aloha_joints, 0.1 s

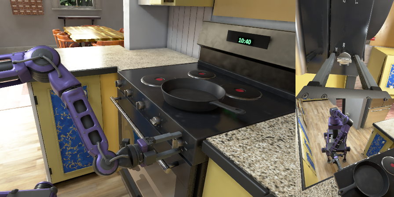R joints 153 -79 137 90 -2 -77 132, 764 45 833, 94 34 0, -1 1 100, 54. Torso joints 53. Camera 593 -524 1253, 11 91 -41, 99 -11 3
[2.677, -1.379, 2.388, 1.567, -0.042, -1.346, 2.307, 0.68, 0.053]

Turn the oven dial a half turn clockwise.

[2.678, -1.384, 2.389, 1.564, -0.036, -1.352, 2.301, 0.81, 0.053]
